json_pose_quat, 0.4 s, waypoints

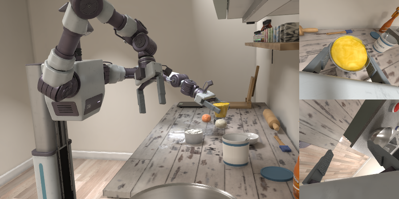R 464 -246 272, 18 -43 -89, 75 -52 40, 104. L 696 248 148, 79 -43 -43, -48 -88 0, 81. Camera 704 -1182 470, -25 95 -18, 97 25 -5
{"right": {"position": [0.464, -0.246, 0.272], "rotation": [0.237, 0.872, 0.427, -0.015], "gripper": 0.104}, "left": {"position": [0.696, 0.248, 0.148], "rotation": [0.133, 0.819, -0.209, 0.518], "gripper": 0.081}}

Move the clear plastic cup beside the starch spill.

{"right": {"position": [0.486, -0.237, 0.255], "rotation": [0.329, 0.732, 0.596, -0.023]}, "left": {"position": [0.674, 0.148, 0.147], "rotation": [0.122, 0.823, -0.189, 0.521], "gripper": 0.074}}
